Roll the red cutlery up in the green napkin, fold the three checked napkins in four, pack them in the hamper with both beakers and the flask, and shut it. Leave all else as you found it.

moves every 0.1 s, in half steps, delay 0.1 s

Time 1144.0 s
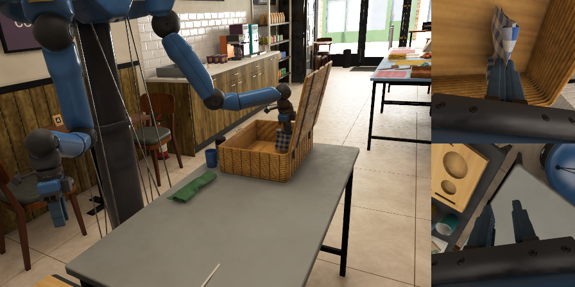C520 R382623449506599487476514596029e371587533 L577635641516595527546469583003e490577608

L493514486502500498500
L493514486502500498500
L491516484504500499500
L491516486
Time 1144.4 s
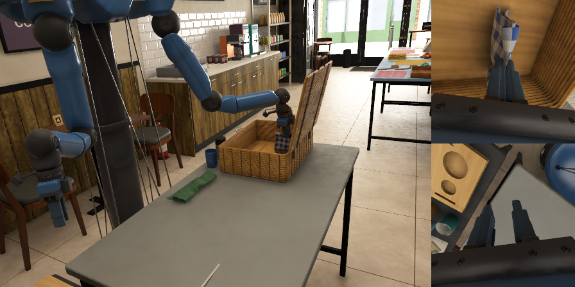C520 R382623449506599487476514596029e371587533 L575638637516594529546466582003e487579606

L492514488502500498500
L494512489502500498500
hold
L498502498
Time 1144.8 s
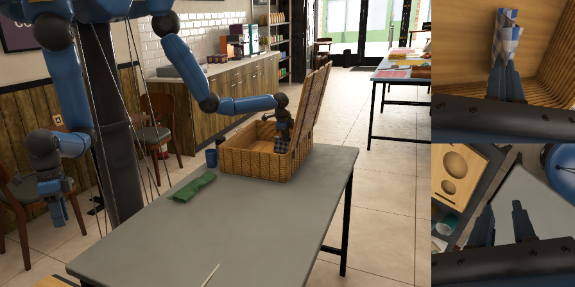C520 R382623449506599487476514596029e371587533 L573642635517593531545464582003e485580605

hold
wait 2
L497506495502500498500
L496512491
L494514489502500498500
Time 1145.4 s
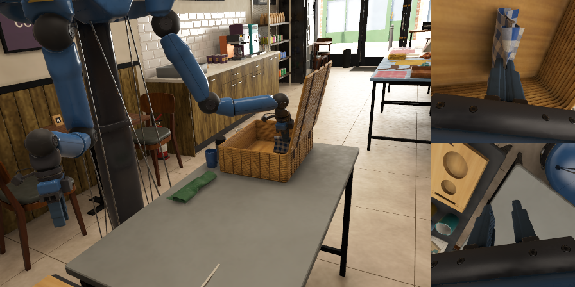C520 R382623449506599487476514596029e371587533 L573642634518593532545464582003e484580604

L492514488502500498500
L491518486502500498500
L493518486502500498500
L492516488502500498500
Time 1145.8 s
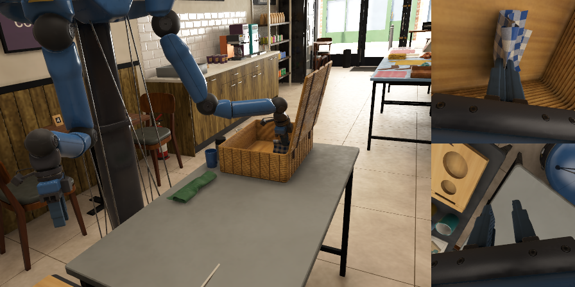C520 R382623449506599487476514596029e371587533 L572646631519592533545462581003e482581603

L492516488502502498500
L494516489502502498500
L494516489502500498500
L494516489502500498500
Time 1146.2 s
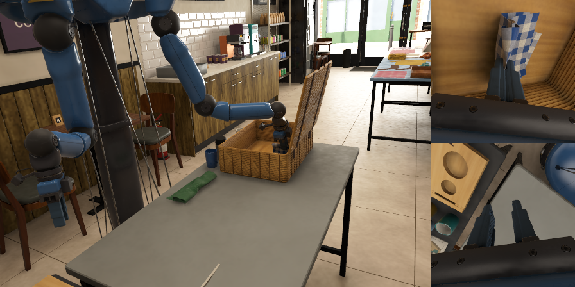C520 R382623449506599487476514596029e371587533 L570650629520592535545460580003e480582602

L492516488502500498500
L492516488502500498500
L494514491502500498500
L494514491
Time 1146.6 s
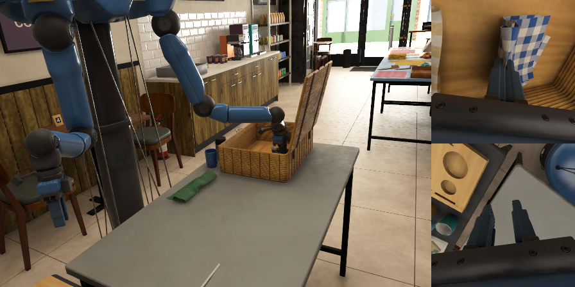C520 R382623449506599487476514596029e371587533 L569653626521591537544458579003e478583601

L494516489502500500500
L494516491
L496512491502500498500
L497506495
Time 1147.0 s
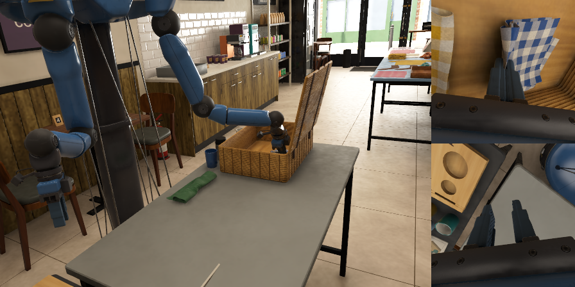C520 R382623449506599487476514596029e371587533 L567657624521590538544457579003e478583600

hold
hold
L503500507
L507500514
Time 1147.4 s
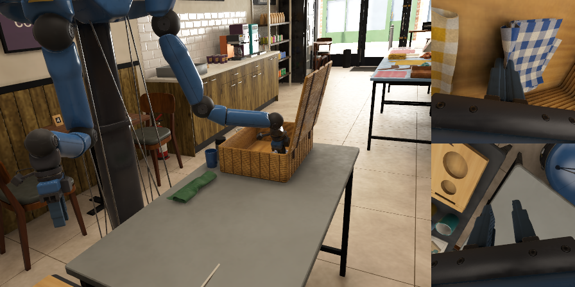C520 R382623449506599487476514596029e371587533 L567658623521590538544456578003e478583600

L509500516
L509500516
L511498515
L509498516
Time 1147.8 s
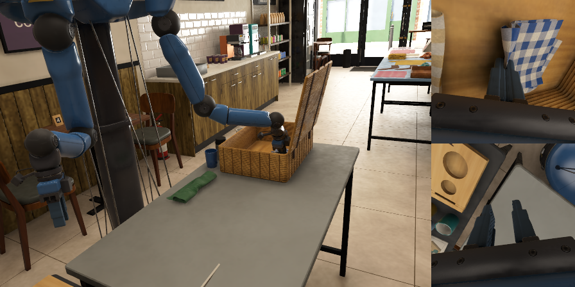C520 R382623449506599487476514596029e371587533 L569658627521590538544456578003e480582601

L509500516
L509500516
L509498516
L509498516
